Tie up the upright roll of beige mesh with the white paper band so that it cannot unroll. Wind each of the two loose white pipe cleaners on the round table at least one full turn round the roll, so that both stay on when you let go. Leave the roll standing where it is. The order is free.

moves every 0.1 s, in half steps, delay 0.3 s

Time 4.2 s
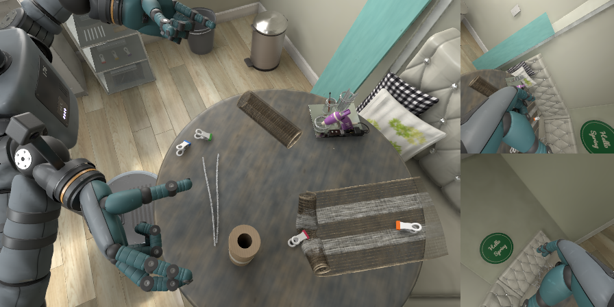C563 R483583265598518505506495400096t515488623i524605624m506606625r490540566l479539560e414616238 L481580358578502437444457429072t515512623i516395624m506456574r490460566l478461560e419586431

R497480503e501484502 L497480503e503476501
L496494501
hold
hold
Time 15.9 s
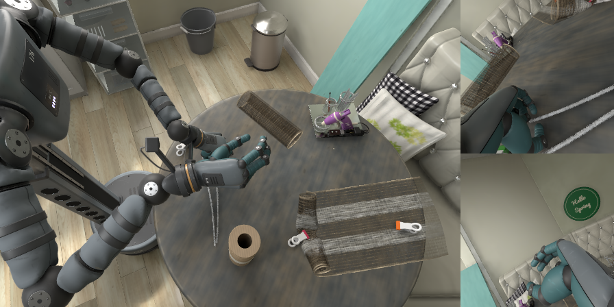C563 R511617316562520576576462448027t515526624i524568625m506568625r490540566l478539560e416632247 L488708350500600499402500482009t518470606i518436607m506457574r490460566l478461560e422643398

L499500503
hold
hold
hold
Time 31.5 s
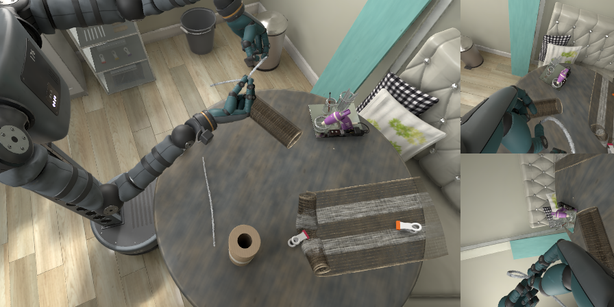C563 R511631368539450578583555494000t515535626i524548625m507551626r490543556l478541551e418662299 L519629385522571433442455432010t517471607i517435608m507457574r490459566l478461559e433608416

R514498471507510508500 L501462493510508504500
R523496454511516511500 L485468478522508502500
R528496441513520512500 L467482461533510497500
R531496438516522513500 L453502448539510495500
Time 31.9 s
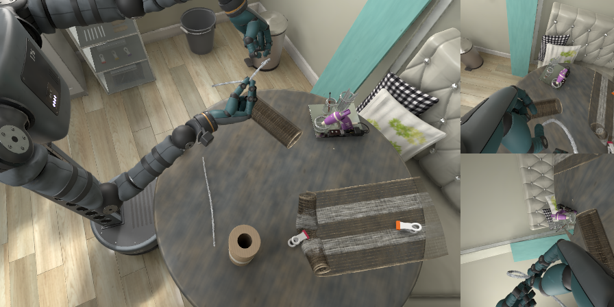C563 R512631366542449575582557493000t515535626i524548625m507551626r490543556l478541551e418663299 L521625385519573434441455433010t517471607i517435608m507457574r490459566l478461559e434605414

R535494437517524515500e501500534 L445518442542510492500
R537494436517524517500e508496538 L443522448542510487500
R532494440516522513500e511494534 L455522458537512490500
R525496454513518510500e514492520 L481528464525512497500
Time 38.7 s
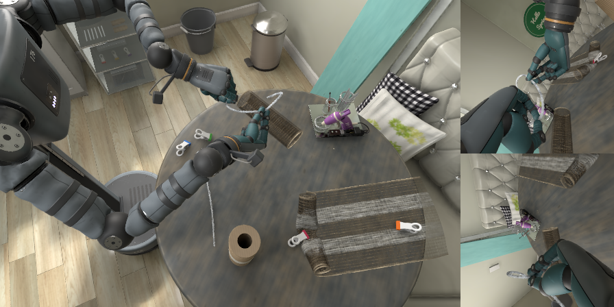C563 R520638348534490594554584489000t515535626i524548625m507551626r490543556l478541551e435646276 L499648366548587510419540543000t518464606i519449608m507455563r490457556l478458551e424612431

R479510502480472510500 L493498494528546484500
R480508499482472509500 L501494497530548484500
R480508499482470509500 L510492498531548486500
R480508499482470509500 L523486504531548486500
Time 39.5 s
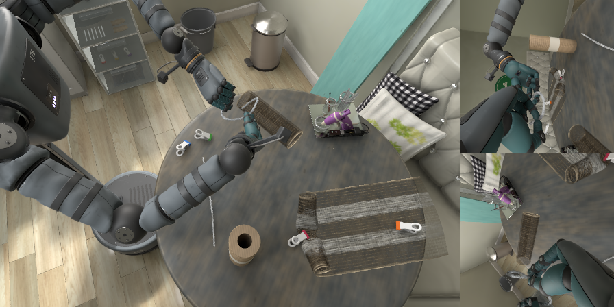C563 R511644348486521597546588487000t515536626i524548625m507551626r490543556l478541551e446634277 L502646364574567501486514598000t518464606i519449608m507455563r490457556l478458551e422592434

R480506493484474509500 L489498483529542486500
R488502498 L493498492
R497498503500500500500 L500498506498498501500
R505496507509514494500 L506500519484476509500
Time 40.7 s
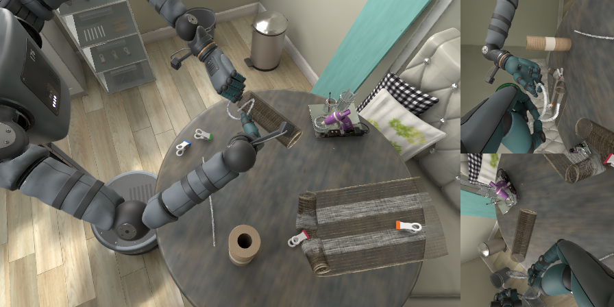C563 R510645348483524596545588486000t515536626i524548625m507551626r490543556l478541551e447632278 L508643369575566499492511599000t518464606i519449608m507455563r490457556l478458551e424581428

hold
R491500499496492501500 L493498494509512494500
R486502497489484504500 L490498487518526491500
R483506494484476509500 L487498479525540486500
R480508493482470509500 L483498472530548484500
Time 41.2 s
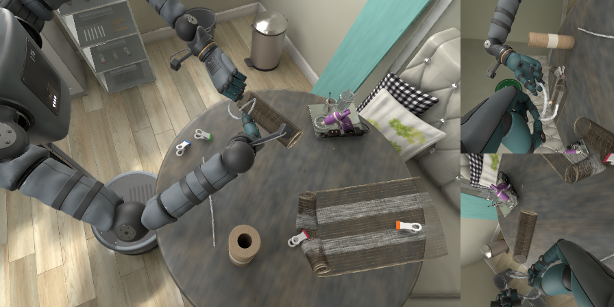C563 R510645348484523596546588487000t515536626i524548625m507551626r490543556l478541551e447633278 L508643369574567500489513599000t518464606i519449608m507455563r490457556l478458551e424582429

R480506493480470510500 L479500470532550483500
R480504493482472509500 L480500471531546486500
R485502495489482504500 L485500484518528491500e509496479
R494500500498496501500 L493500499504506499500e504510500
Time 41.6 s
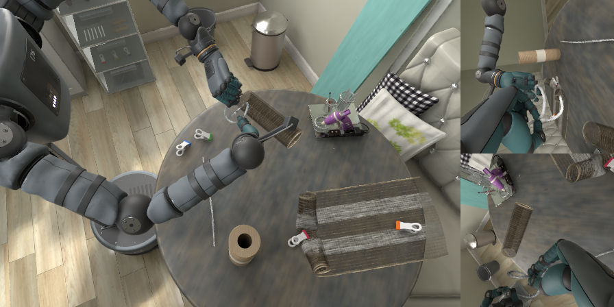C563 R507647346467531589543589485000t515536626i524548625m507551626r490543556l478541551e451628281 L506642364579560489518495598000t518464606i519449608m507455563r490457556l478458551e425576423

R503496507507512495500 L505498517486478508500
R509492512514526492500 L516496528473458513500
R512492508518530491500 L516498530469454514500
R512492508518526491500 L513498527473458513500
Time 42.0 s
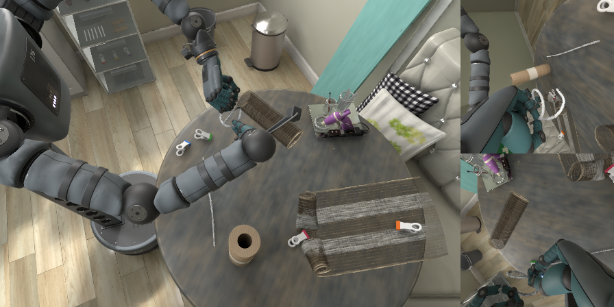C563 R504648345454536581541590483000t515536626i524548625m507551626r490543556l478541551e454624285 L504643360580557480537479590000t518464606i519449608m507455563r490457556l478458551e427574419

R509494505512518493500 L508496520480468510500
R504496505507512497500 L505498513488482507500
R499496503504506499500 L500498506494492502500
R498498501 L499498503
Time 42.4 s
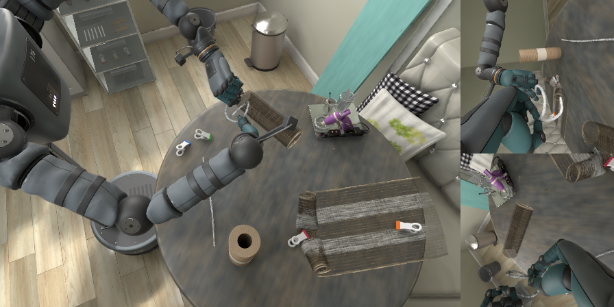C563 R508646347474528592544589486000t515536626i524548625m507551626r490543556l478541551e449630280 L508642366578562494507501600000t518464606i519449608m507455563r490457556l478458551e425579425

hold
hold
hold
Lt501492496i502506495m500500502r500501502l500501501
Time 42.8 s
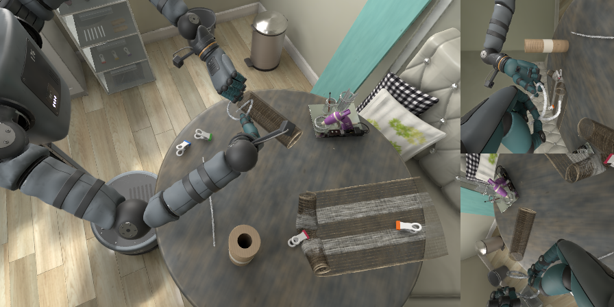C563 R509645348479525594545588486000t515536626i524548625m507551626r490543556l478541551e448631279 L509642368576565497498507600000t518464606i519449608m507455563r490457556l478458551e424580427

Lt500500499i500495498m500501504r500501503l501502506
Lt500506501i498488500m499501509r500502508l501502505
Lt499508501i495487500m499499507r500501505l501501507
Lt499508501i496490500m500500506
Lt500503500i499496500m500500504r500500502l500501502
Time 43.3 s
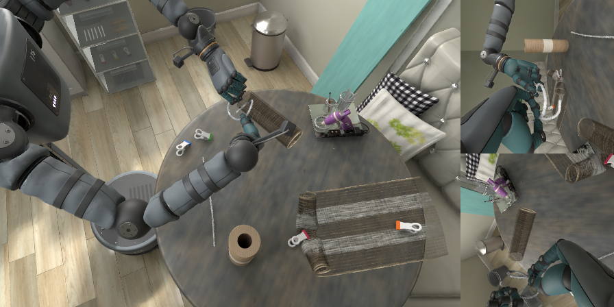C563 R509645348479525594545588486000t515536626i524548625m507551626r490543556l478541551e448631279 L509642368576565497498507600000t518463606i522449608m507456564r490458557l478459551e425580427

Li500500501m500500502r500500502l500500501
Lt500499500i500501500m500500501r500500502
Lr500500502
R496500501 L492496501
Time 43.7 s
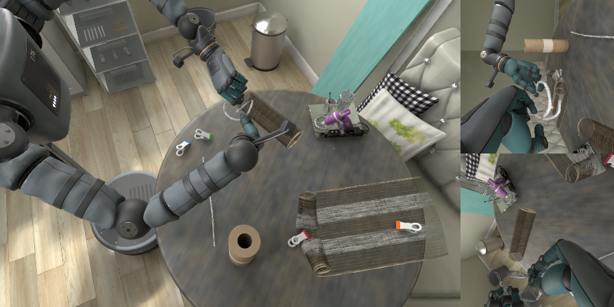C563 R509645348479525594545588486000t515536626i524548625m507551626r490543556l478541551e448631279 L509642368576565497498507600011t517471606i517435608m506456574r490459563l479461559e425580427

R502508499501498497500 L472482500498496501500i500501500
R504518494501496493500 L451466500495488504500
R489528478502490484500 L430466498488474509500
R473540459502486473500 L419476491482460514500
R458540448501486465500e446528440 L428500488479454517500
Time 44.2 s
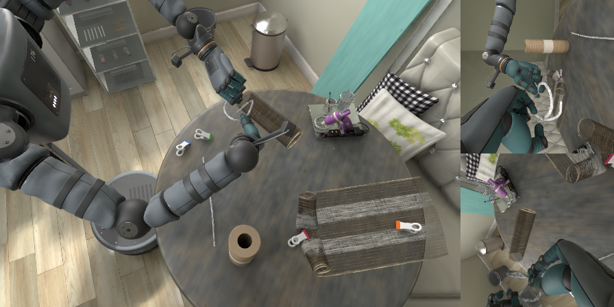C563 R510646347479525594545588487000t515536626i524548625m507551626r490543556l478541551e448632279 L506641368576565497497508600009t517470606i518435608m506456574r490459566l479461559e423579429

R447534442497486460500e435520429 L449522486479452517500
R443530437489486457500 L466540485479450517500
R443526437482488454500 L475548486478450515500e530554479
R444518440476490451500 L480550487478452515500e533550470
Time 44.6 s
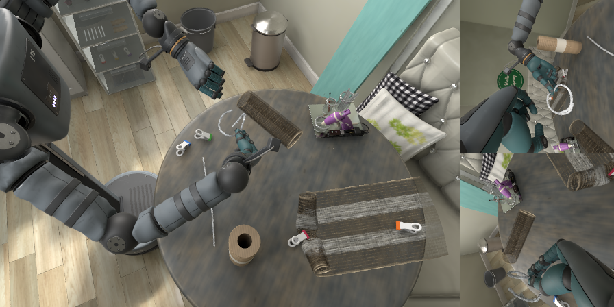C563 R505654340475528593562578493000t515536626i524548625m507551626r490543556l478541551e440637270 L491636367569572508470518594009t517470606i518436608m506456574r490459566l479461559e416582438

R445512444472490451500 L484550487480456514500
R450510449468492452500 L487548490484462513500
R453510452467492455500e442438446 L490548491485466512500
R458506459466492458500e448450461 L493544492487468510500
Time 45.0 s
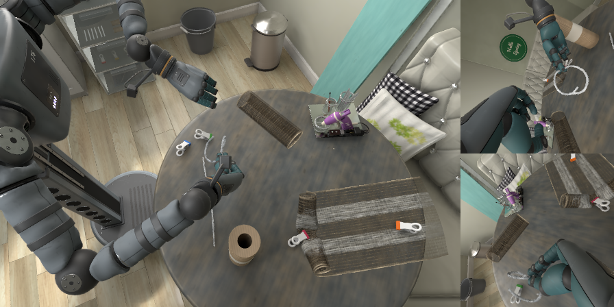C563 R493661325480548585586551491000t515536626i524548625m507551626r490543556l478541551e422636253 L484647364554582518435526572009t517470606i518436608m506456574r490459566l479461559e422595434

R463506465465492460500e446482478 L493540492488472509500
R465506467463492461500e439510494 L493538494488474509500
R467504466460494460500e432524501 L493538494488474509500
R471504464460494460500e432528508 L493536494490476506500
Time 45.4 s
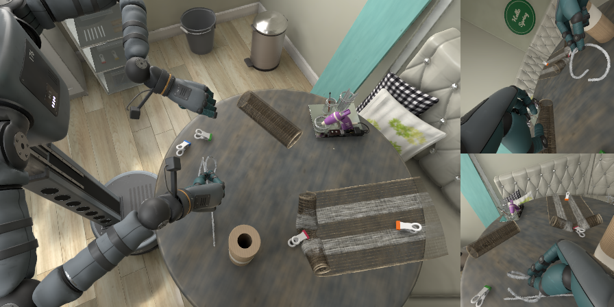C563 R484663314497573569598514489000t515536626i524548625m507551626r490543556l478541551e408624241 L482658361540589521416526548009t517470606i518436608m506456574r490459566l479461559e427605428

R474504467458492461500 L495534493490478506500
R476502471457490461500 L495532493490480506500
R476502473457490463500 L493532494492480507500
R478504472457490463500 L493530494492480507500
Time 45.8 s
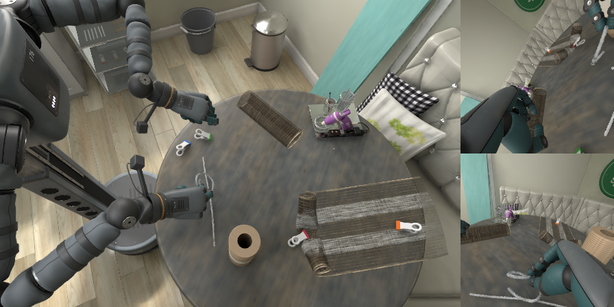C563 R478665305519587545598481495000t515536626i524548625m507551626r490543556l478541551e393628241 L481666359530593520407524528009t517470606i518436608m506456574r490459566l479461559e429612422

R481504473457490463500 L494528496491482506500
R481504475457488463500 L494526496491482506500e502516482
R484504476455488464500 L492526497491482506500
R486504475455488464500 L491526495491484506500
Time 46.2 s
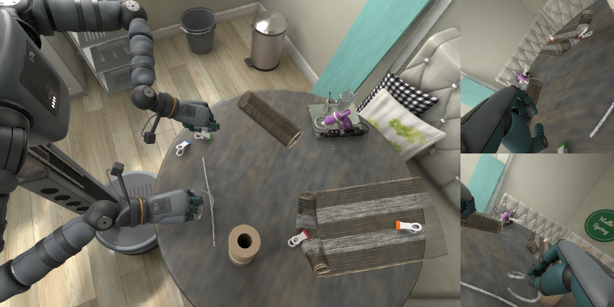C563 R474665297543588518588455513000t515536626i524548625m507551626r490543556l478541551e378633245 L480674357521596517403520511009t517470606i518436608m506456574r490459566l479461559e430619417

R486504475456486466500 L494524496493484505500
R488504475456486466500 L494522496493484505500
R490504476456486466500 L492522497493484505500
R491506478454484467500 L490522497491484506500
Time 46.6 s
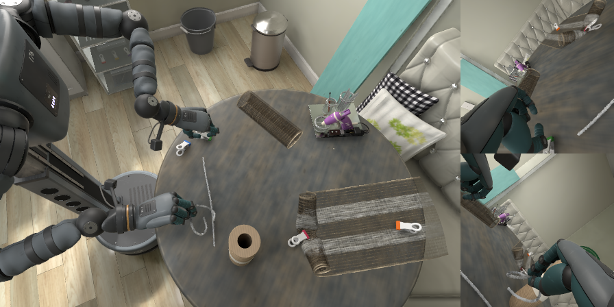C563 R472666290566575495571441538000t515536626i524548625m507551626r490543556l478541551e364637254 L478680356515598513401515497009t517470606i518436608m506456574r490459566l479461559e430623414

R490506476455484468500 L492520497491484506500
R490504476457484468500 L492520497493484505500
R495504476457482468500 L490518497493484505500
R497504475455480468500 L490518497493486505500
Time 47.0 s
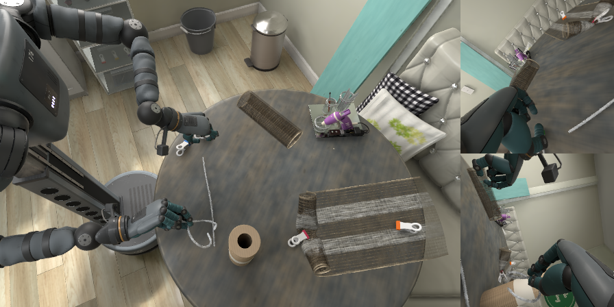C563 R471666284584551481549443566000t515536626i524548625m507551626r490543556l478541551e355642266 L477685355509599509402511484009t517470606i518436608m506456574r490459566l479461559e429627411

R497502475454480471500 L490518497493486505500
R496502478460484475500 L490516497493486505500
R497502482466486479500 L490512497495488504500e501504491
R499500486474488483500 L491508499496490501500
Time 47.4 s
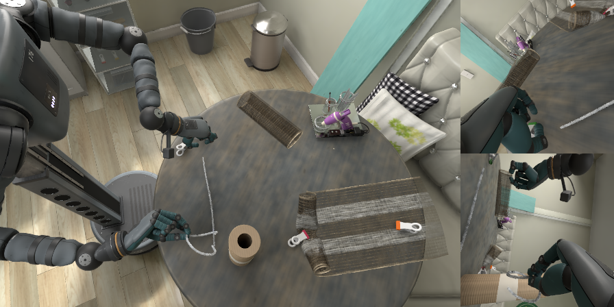C563 R470666278596522481527461588000t515536626i524548625m507551626r490543556l478541551e355649275 L475690354504600505404506471009t517470606i518436608m506456574r490459566l479461559e428631408

R498500490482492488500 L496504500496494501500
R499498496491496493500 L496502500
R498498501 L496500501
hold
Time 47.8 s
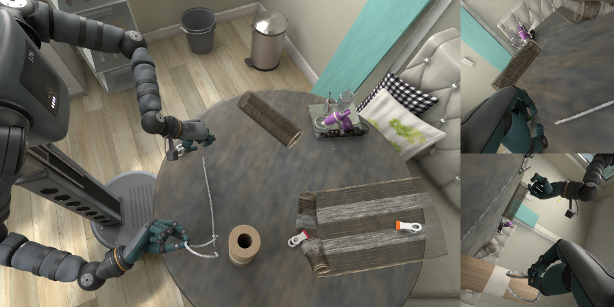C563 R470666274599502489511482598000t515536626i524548625m507551626r490543556l478541551e359651274 L473693353501600501407502462009t517470606i518436608m506456574r490459566l479461559e427633406

hold
R508498503500498500500
R519496503500496500500
R531494503500496500500
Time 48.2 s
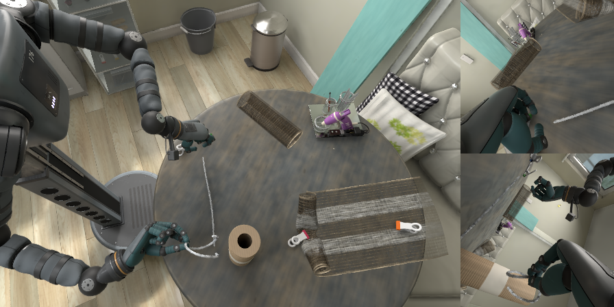C563 R470666273600498491509486599000t515536626i524548625m507551626r490543556l478541551e360652274 L473693353500600500408500461009t517470606i518436608m506456574r490459566l479461559e427633406

R538494502500496500500
R539496500
R538496498500498500500
R533498496
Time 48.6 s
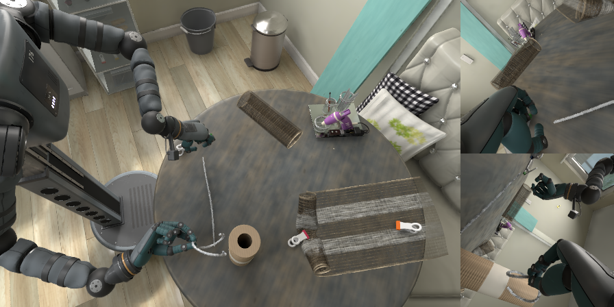C563 R476665274600498493506486599000t515536626i524548625m507551626r490543556l478541551e364653271 L473693353500600500408500461009t517470606i518436608m506456574r490459566l479461559e427633406

R527498493
R520498496
R513498499
R506498500
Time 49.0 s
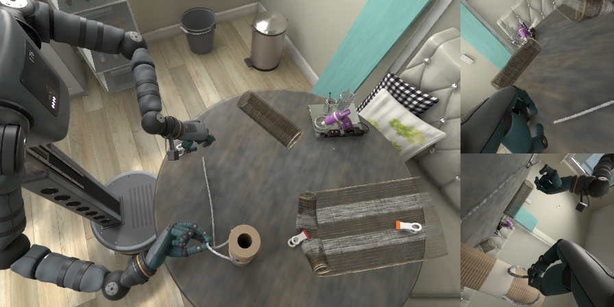C563 R484665273600498495505486599000t515536626i524548625m507551626r490543556l478541551e372654267 L473693353500600500408500461009t517470606i518436608m506456574r490459566l479461559e427633406

R500498500
hold
hold
R501498504509500496500
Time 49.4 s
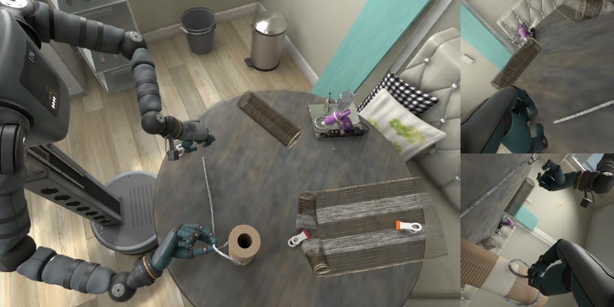C563 R487665272600498495505486599000t515536626i524548625m507551626r490543556l478541551e376654266 L473693353500600500408500461009t517470606i518436608m506456574r490459566l479461559e427633406

R506500504519500494500
R509500505530500494500
R511500506540500493500
R512500508543500489500
R511500506541500490500
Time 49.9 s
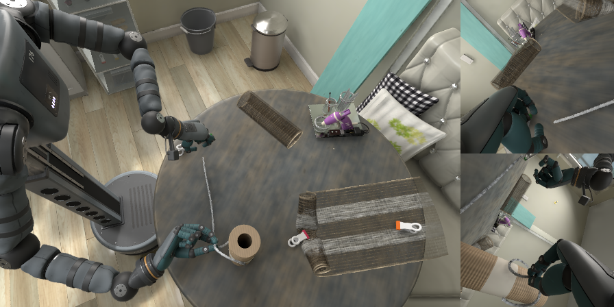C563 R488665272600497494505479598000t515536626i524548625m507551626r490543556l478541551e378656268 L473693353500600500408500461009t517470606i518436608m506456574r490459566l479461559e427633406

R511500506542502492500
R511500506543502494500
R509502505543502494500
R506504504543504494500
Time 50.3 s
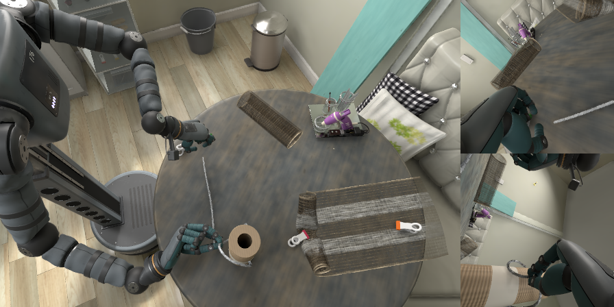C563 R490665273599493493503453588000t515536626i524548625m507551626r490543556l478541551e384661275 L473693353500600500408500461009t517470606i518436608m506456574r490459566l479461559e427633406

R501506504542506496500
R499506503540506499500
R497506499543506500500
R497504499544504502500
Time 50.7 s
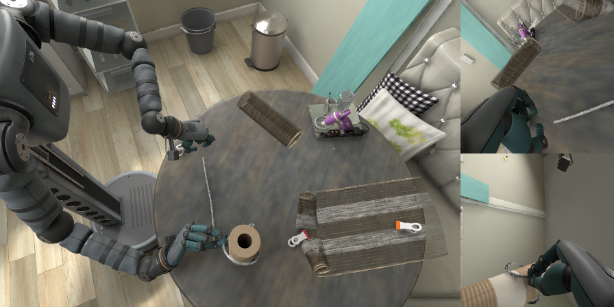C563 R493666274599491488501424564000t515536626i524548625m507551626r490543556l478541551e389665284 L473693353500600500408500461009t517470606i518436608m506456574r490459566l479461559e427633406

R497504499543504500500
R497504499543504500500
R497504497542502503500e502502538
R496504495542500503500
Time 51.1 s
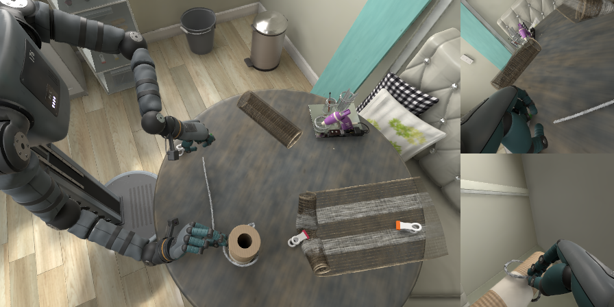C563 R493668274598496482503407536000t515536626i524548625m507551626r490543556l478541551e389667292 L473693353500600500408500461009t517470606i518436608m506456574r490459566l479461559e427633406

R496508495543500500500e496500517
R496512495543500500500e490500502
R496514495542500503500e488500496
R495516493542498503500e490498496
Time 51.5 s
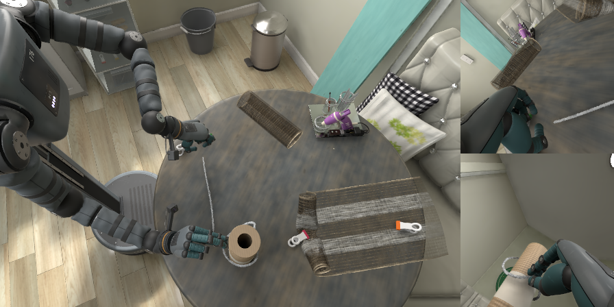C563 R493669273598504480504400503000t515536626i524548625m507551626r490543556l478541551e389667300 L473693353500600500408500461009t517470606i518436608m506456574r490459566l479461559e427633406

R495518493544496502500e494498502
R497518493543496500500e496500501
R497520493541496501500e496500495
R497518493537496500500e497500497
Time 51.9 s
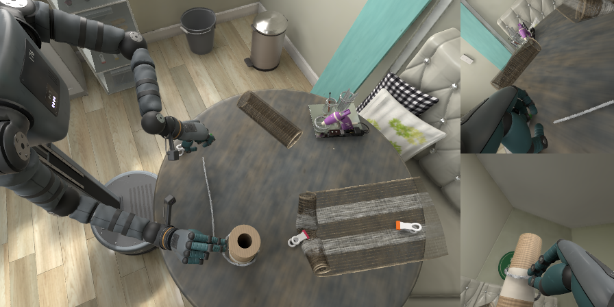C563 R493673271598511483506405470000t515536626i524548625m507551626r490543556l478541551e386667299 L473693353500600500408500461009t517470606i518436608m506456574r490459566l479461559e427633406

R497504499511500500500
R498490505483502500500
R499482509470504499500
R499482507470504499500
